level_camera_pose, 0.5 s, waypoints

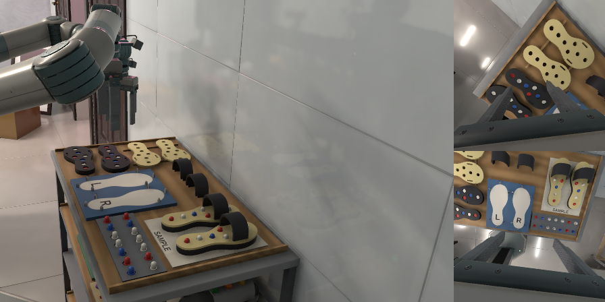R -292 409 1192, 0 100 0, 45 0 -89, 128. L -361 568 1649, 0 100 0, 97 0 -25, 90. Base. Camera 726, 3 38 93, 100 -7 0
R427602548500600500545500411128 L410642662500600500597500475090 B500500500

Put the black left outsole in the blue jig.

L403661658500600500593500536090
